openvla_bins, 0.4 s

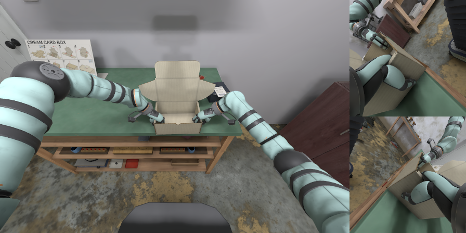R 129 40 664, -12 59 80, -99 -6 -11, 4, tips 13 35 102, 19 51 104, 3 51 104. L -89 50 676, -7 59 80, -99 -13 1, 3, tips 12 -26 104, 17 -42 104, 2 -41 104. Base. Head 1 44. Camera 1390, 0 -65 -76

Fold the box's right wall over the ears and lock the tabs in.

126 129 130 130 158 103 0 128 128 128 128 128 128 128 128 128 128 128 128 128 128 128 0 128 128 128 128 128 128 128 128 128 128 128 128 128 128
